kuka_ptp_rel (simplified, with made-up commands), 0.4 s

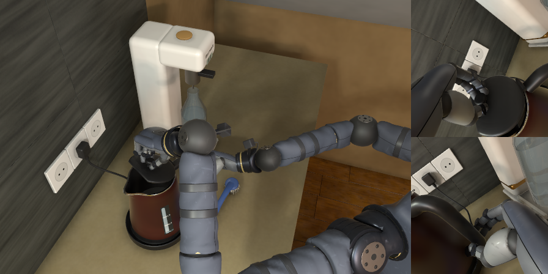R joints 80 -21 -91 66 -157 31 -42, 477 420 96, -14 92 -37, 99 16 0, 17, tips 15 31 123, 24 63 125, 6 63 125, -10 43 56, -22 42 51. L joints -38 91 80 108 69 -93 15, 438 541 266, 11 32 -94, -97 -16 -17, 11, tips 14 -38 123, 26 -62 125, 4 -64 125, -10 -42 56, -22 -42 51. Torso joints 627. Camera -131 670 932, 63 -30 -71, -43 -90 0

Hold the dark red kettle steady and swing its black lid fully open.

R: PTP_REL {A1 0.06, A2 -0.01, A3 0.03, A4 0.00, A5 0.07, A6 0.05, A7 -0.01}
R: GRIP(1.5)
L: PTP_REL {A1 -0.11, A2 6.69, A3 -2.25, A4 4.39, A5 -7.02, A6 -5.32, A7 0.51}
L: GRIP(0.2)
L: SET_thumb({thumb_x 0.5, thumb_y 1.3, thumb_z 0.9})
L: SET_index({index_x -0.8, index_y 2.3, index_z -1.7})
